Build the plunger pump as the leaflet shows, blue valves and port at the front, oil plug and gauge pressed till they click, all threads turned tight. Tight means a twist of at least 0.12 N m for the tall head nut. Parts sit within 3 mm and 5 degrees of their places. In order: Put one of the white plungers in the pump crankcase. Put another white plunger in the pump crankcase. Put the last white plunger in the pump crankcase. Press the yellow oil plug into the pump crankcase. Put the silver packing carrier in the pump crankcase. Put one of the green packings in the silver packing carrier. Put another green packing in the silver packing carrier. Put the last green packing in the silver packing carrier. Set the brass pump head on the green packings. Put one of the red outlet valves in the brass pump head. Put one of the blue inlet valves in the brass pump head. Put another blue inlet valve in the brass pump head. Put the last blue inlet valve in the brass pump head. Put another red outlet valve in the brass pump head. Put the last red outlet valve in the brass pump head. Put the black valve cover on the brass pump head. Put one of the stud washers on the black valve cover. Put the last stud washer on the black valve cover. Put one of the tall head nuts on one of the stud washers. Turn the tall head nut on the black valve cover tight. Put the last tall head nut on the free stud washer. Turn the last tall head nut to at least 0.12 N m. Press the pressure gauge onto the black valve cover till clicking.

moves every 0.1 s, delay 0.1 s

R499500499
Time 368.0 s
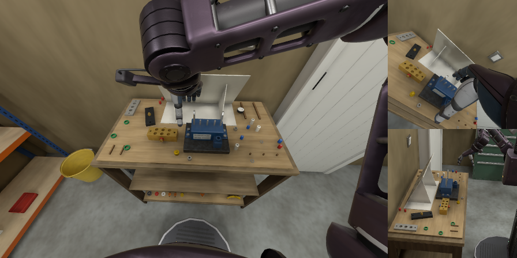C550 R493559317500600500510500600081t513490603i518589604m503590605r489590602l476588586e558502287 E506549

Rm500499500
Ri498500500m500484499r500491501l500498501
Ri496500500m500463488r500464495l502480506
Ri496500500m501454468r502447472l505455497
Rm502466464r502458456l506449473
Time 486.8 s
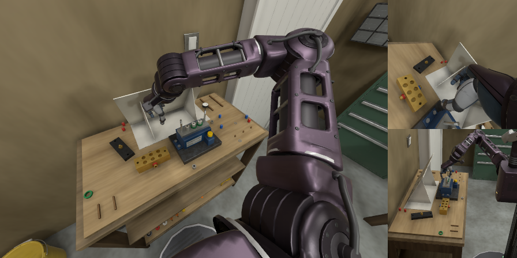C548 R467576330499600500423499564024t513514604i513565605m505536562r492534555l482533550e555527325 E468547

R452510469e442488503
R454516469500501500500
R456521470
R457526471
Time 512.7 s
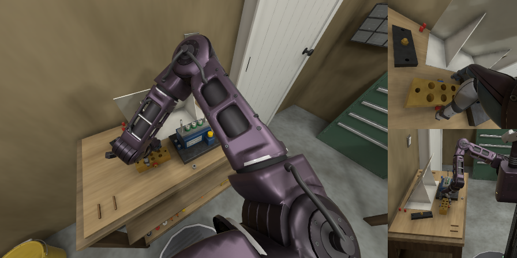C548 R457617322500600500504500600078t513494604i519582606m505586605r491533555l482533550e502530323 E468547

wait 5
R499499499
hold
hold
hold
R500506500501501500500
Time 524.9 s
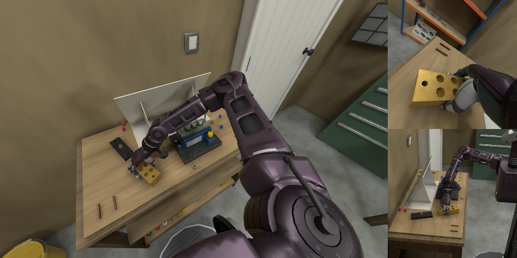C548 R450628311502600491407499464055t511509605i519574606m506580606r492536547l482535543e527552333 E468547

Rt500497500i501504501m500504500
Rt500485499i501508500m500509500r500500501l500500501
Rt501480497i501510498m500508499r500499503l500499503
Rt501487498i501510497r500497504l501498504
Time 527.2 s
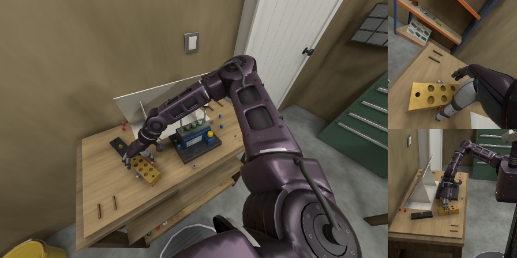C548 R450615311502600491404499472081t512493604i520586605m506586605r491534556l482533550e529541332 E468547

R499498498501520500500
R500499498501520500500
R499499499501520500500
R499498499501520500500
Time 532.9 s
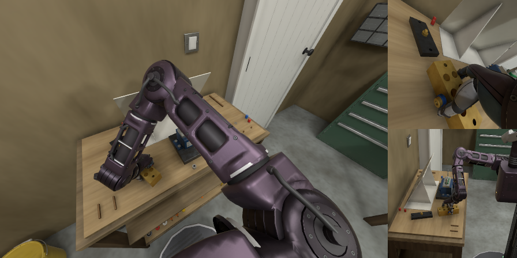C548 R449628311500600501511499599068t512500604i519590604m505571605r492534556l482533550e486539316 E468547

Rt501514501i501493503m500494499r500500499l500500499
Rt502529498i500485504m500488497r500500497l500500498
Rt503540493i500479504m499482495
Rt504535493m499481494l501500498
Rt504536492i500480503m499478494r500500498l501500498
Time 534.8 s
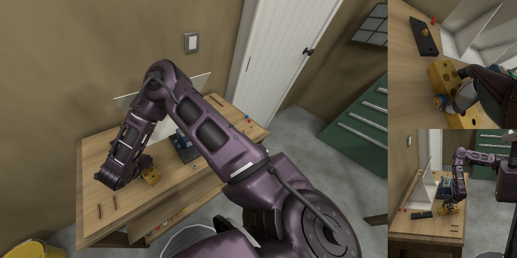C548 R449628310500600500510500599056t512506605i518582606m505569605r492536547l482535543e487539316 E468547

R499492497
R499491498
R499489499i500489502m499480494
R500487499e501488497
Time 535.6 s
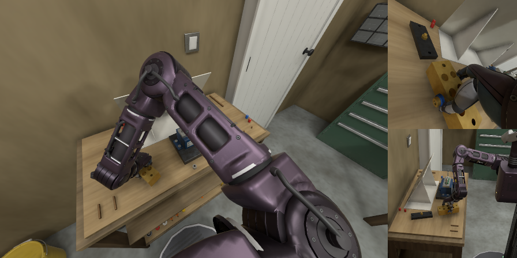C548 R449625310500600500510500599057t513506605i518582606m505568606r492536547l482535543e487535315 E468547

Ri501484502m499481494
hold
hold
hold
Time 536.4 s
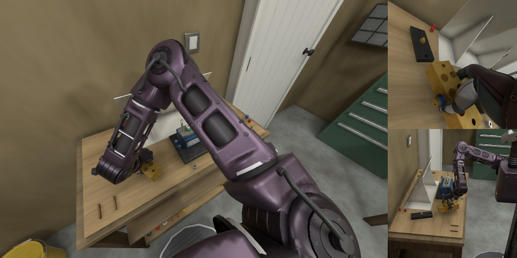C548 R452619312500600500503500600056t512506605i519580607m505568606r492536547l482535543e491530316 E468547

R524452518499481501500e556463508
R525450519500480501500e562464503
R525450518500479501500e568470500
R524452517500480501500e576487503
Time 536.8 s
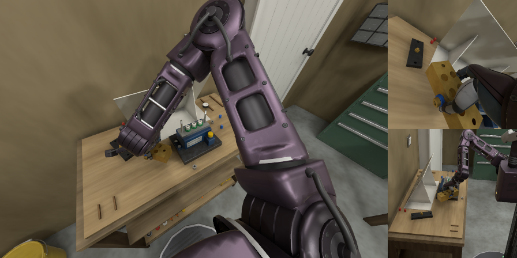C548 R461602320498600499476500597056t512506605i519580607m505568606r492536547l482535543e512517320 E468547

R523453517500480501500e578506505
R523456518500480500500e574517503
R523462518500482500500e565519499
R524469518500483501500e557524496
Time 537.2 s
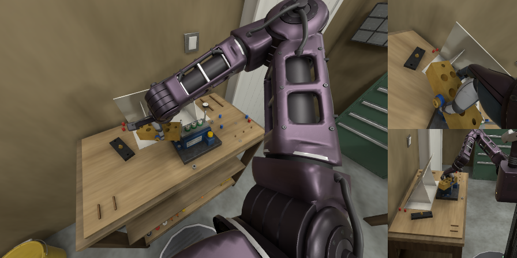C548 R471585328498600498449500586056t512506605i519580607m505568606r492536547l482535543e543517322 E468547

R528477521500482501500e555526492
R534483527500482500500e553528488
R538489530500481500500e549533487
R537491528500481500500e539533488
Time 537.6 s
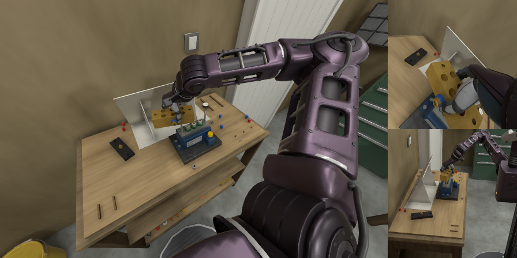C548 R485578340497600496427500569056t512506605i519580607m505568606r492536547l482535543e571531319 E468547

R533490525500481500500e530524488
R528487522500482500500e520515490
R521491516500485500500e512511494
R513499509501490500500e506507497
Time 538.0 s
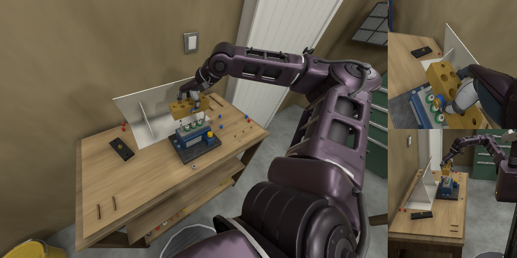C548 R497576350497600494413500549056t511506605i519580607m505568606r492536547l482535543e580540315 E468547

R506504503501495499500e504504498
R501503500e502501499
R499502497e501502500
R499501497e500500500
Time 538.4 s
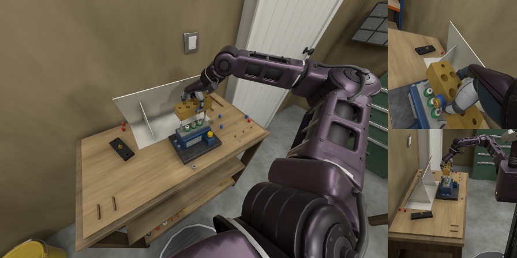C548 R499580352498600495411500545056t511506605i519580607m505568606r492536547l482535543e581541315 E468547

R500499497e500501500
R500497498e502501499
R500496497e501499499
hold
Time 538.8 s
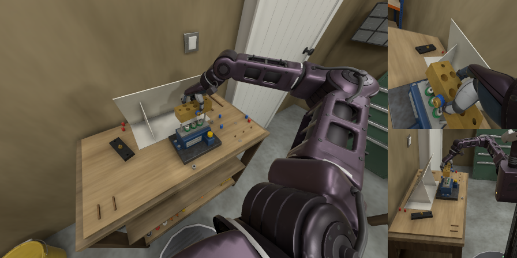C548 R499582352498600495411500545056t511506605i519580607m505568606r492536547l482535543e581542315 E468547

hold
R499494498
hold
hold
hold
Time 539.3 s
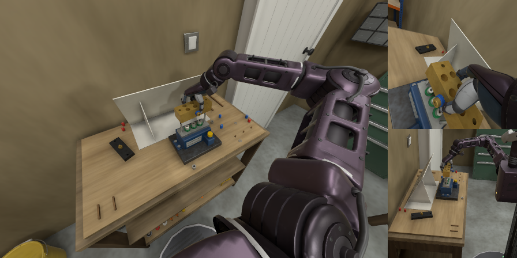C548 R499582352498600495411500545056t511506605i519580607m505568606r492536547l482535543e581541315 E468547

hold
hold
R499493497
R499492496
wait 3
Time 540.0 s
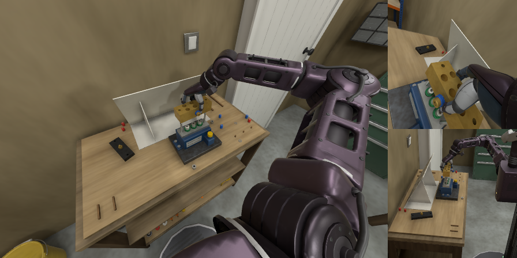C548 R499582351498600495411500545056t511506605i519580607m505568606r492536547l482535543e581541315 E468547

R500496497499501501500
R501498497498502501500
hold
R500496497
R499496497500500500500
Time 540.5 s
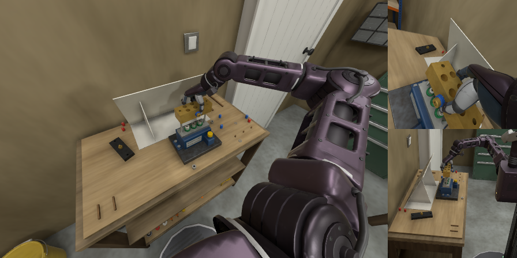C548 R499583351497600493412500547056t511506605i519580607m505568606r492536547l482535543e581542314 E468547

R499497497
R500498498
R500498498
hold
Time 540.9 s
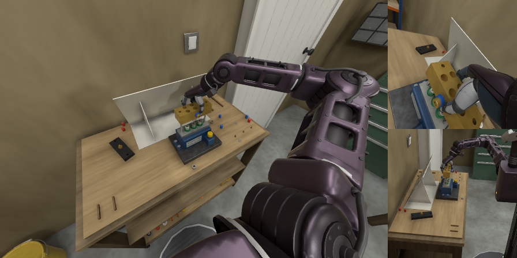C548 R499584351496600492412500547056t511506605i519580607m505568606r492536547l482535543e581542314 E468547

R500495497
hold
hold
hold
R499502497
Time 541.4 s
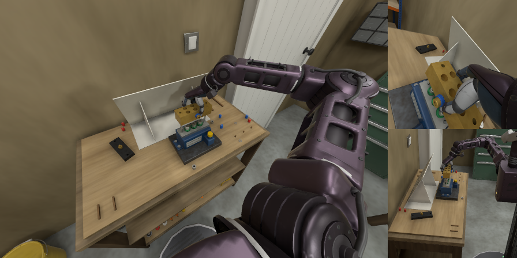C548 R499585351496600492412500547056t511506605i519580607m505568606r492536547l482535543e581543314 E468547

R499511497
R500517498
R500518498
R499522496
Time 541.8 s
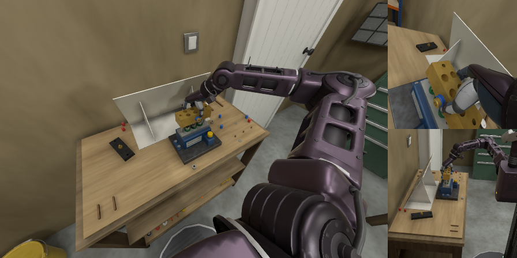C548 R499590352495600493412499547056t511505605i518579607m506568605r492536547l482535543e581545315 E468547

R499529497
R500534497
R501538496
R497498504499500499500
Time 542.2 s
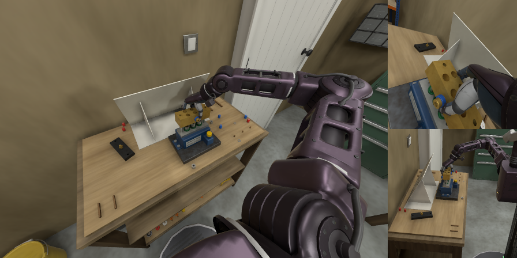C548 R498591354493600497412496547055t512504604i518578607m506566605r492535547l482535543e580545317 E468547

hold
R497498503500500501500
hold
hold
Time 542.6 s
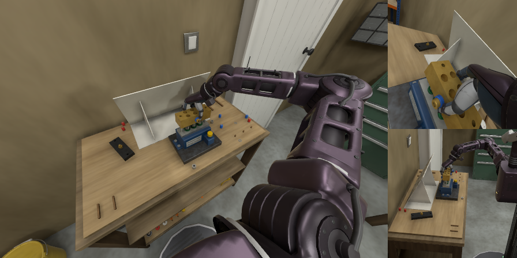C548 R498591353494600495412497547055t513503604i519575608m506565605r492536547l482535543e581545315 E468547

R498489501
R498484501500500499500
R498480501
R498479501500500500500
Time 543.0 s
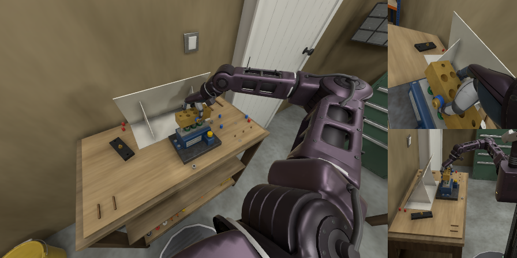C548 R498590353495600495412498547055t513503604i518575608m506566605r492536547l482535543e581545315 E468547

R498480501500501500500
R498480501500501499500
R498481501500500499500
R498482500
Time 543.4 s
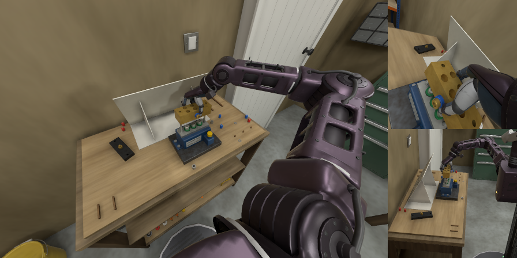C548 R498585353495600494412499547055t513503604i518576608m506566605r492536547l482535543e580544315 E468547

R499486499500500499500e499494500
R499489498i500488501e499495500
R500491497e499496500
Re500500500
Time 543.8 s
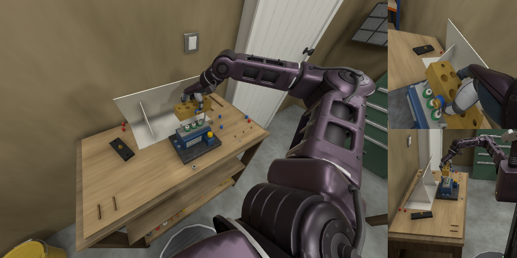C548 R498582353496600493412500547055t512504604i518576607m505566605r492536547l482535543e580542315 E468547

R500494498500500500500
hold
hold
R499493497
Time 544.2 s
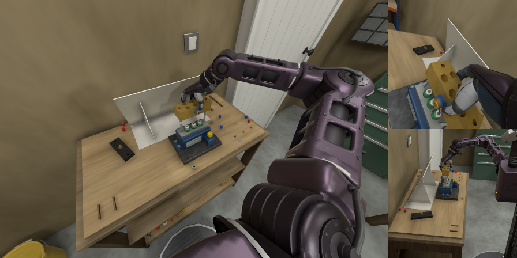C548 R498582353496600493412500547055t512504604i518576607m505566605r492536547l482535543e580542315 E468547

hold
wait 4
Rt506539492
R500495497
R500497496501500499500
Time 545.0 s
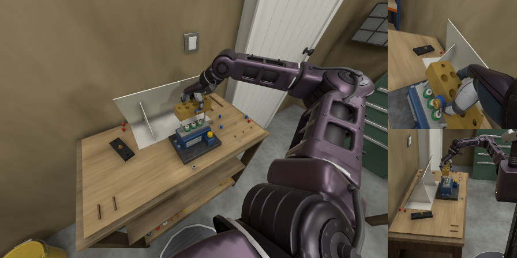C548 R498582353496600493412500547055t512504604i518576607m505566605r492536547l482535543e580542315 E468547

R501499494
R501499494502500499500
R501498494
hold
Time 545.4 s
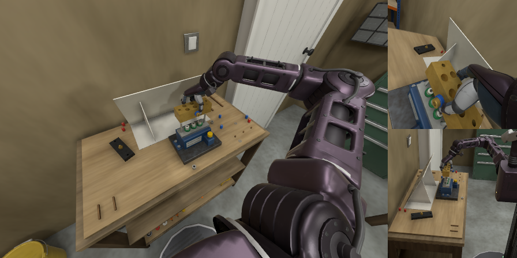C548 R498583352497600494412500547055t513504604i518577607m505566605r492536547l482535543e581543315 E468547

R500496497
R499497498
R499498498
R500498497
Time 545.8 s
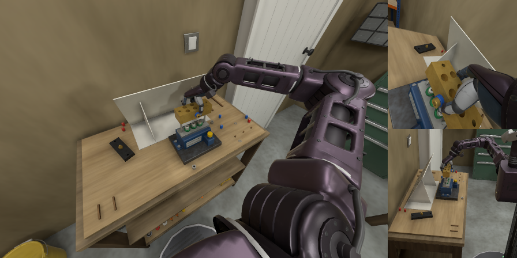C548 R498584352497600495412500547055t513504604i518577607m505566605r492536547l482535543e581544315 E468547

R500498497
hold
R500495498501501499500
Rt503539492
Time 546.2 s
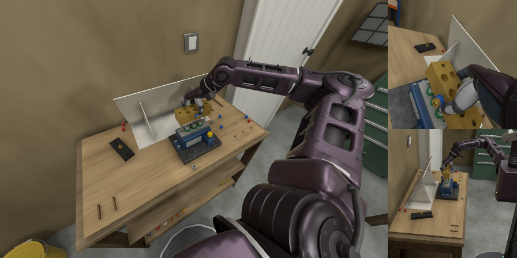C548 R498586352497600494412500547055t513504604i518577607m505566605r492536547l482535543e581544315 E468547

hold
R499493497500500500500
R499496497e499497500
R499505498e500499500
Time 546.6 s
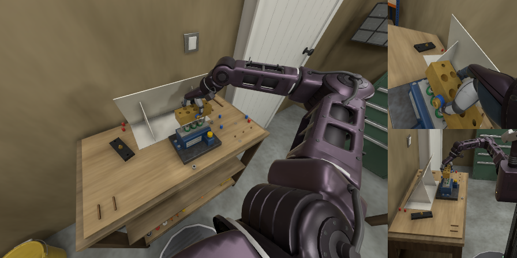C548 R499586352497600495412500548055t512504604i518577607m505566605r492536547l482535543e581544315 E468547

R500513498e501504500
R500517498e501505500
R500518497e499504501
R500517497e499503501
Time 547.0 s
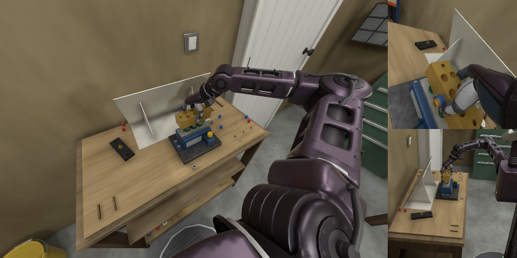C548 R498592352497600495412500548055t512504605i518577607m505567605r492536547l482535543e581545315 E468547

R500516497
R500511498
R499506498
R499499498
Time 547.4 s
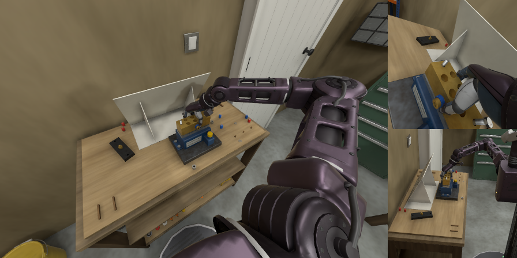C548 R499601352497600495412500548055t512504605i518577607m505567605r492536547l482535543e580547316 E468547

hold
hold
Rt503534494i501490501m500486495
R500499497t501515500i500496501m500494499
Rt500499500i500501500m500501500
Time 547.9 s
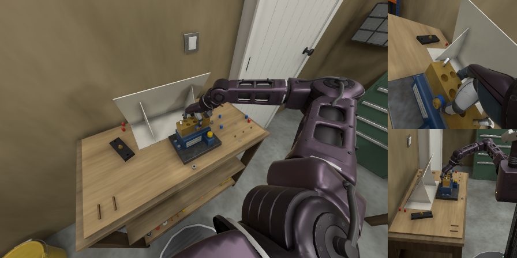C548 R498602352497600495412500548055t512504605i518577607m505567605r492536547l482535543e580547316 E468547

R500498497t500498500i500501500m499503500
Rt501497500i500499500m500505500
Rt502490499i501503499m500519499r500500502l500499502
Ri502507498m500520498r500499503
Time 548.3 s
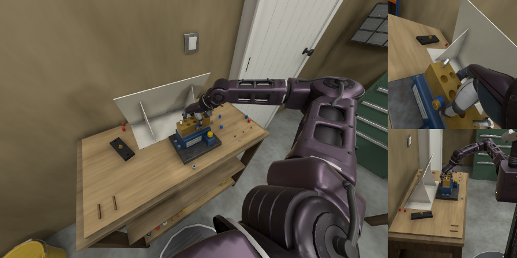C548 R498602352497600495412500548065t511499604i517581607m505572606r492536547l482535543e580547316 E468547

Rt502493499i503509497m500511499r500498504l500498505
Rt501500501i503509497m500501500r500499505l500500503
Rt500503501i503508497l500500503
R500501499r500500503
